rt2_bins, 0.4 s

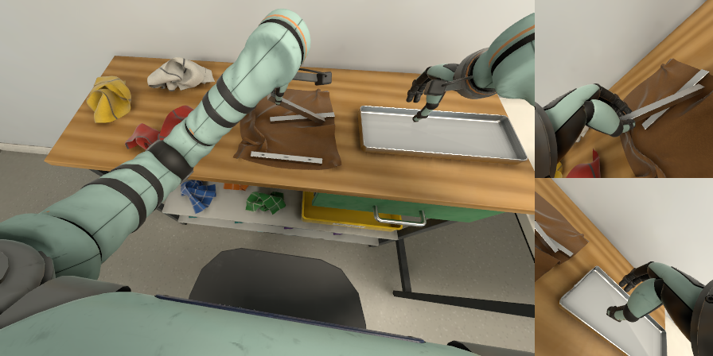R 501 -240 984, 0 0 -100, 100 0 0, 40, tips 12 14 104, 18 66 105, 3 66 105. L 527 46 953, 0 0 -100, -98 -20 0, 8, tips 13 -30 104, 18 -51 105, 3 -51 105. Base. Head 8 55. Camera 146 9 1313, 43 8 -90, 14 -99 -2

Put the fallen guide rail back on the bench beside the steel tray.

0 128 128 128 128 128 128 130 128 128 128 128 128 128 128 128 128 131 114 144 128 128 128 255 128 127 128 128 129 128 128 129 128 128 128 128 128 128
